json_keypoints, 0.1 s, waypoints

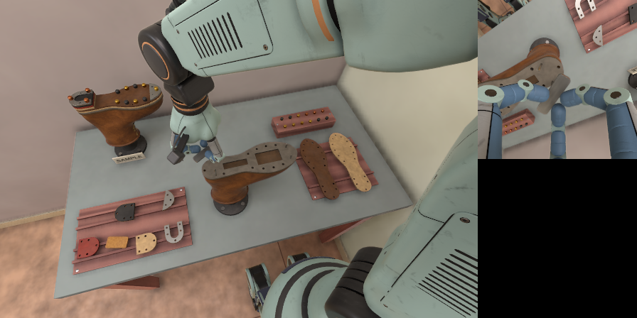R 327 204 307, 0 0 -100, 86 52 0, 13, tips 0 -20 133, 9 7 131, -10 7 131. Base. Head -14 60. Camera 38 194 747, 49 -12 -86, -24 -97 0
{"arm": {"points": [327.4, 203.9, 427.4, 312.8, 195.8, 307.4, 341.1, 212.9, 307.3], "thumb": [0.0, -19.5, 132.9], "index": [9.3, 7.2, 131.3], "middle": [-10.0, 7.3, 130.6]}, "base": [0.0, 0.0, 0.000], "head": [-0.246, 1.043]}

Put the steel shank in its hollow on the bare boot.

{"arm": {"points": [326.0, 167.6, 438.5, 316.3, 164.2, 318.5, 335.1, 172.1, 318.5], "thumb": [0.0, -16.0, 131.0], "index": [8.4, 4.7, 130.1], "middle": [-8.9, 5.3, 129.5]}, "base": [0.5, -0.5, 0.000], "head": [-0.251, 1.040]}
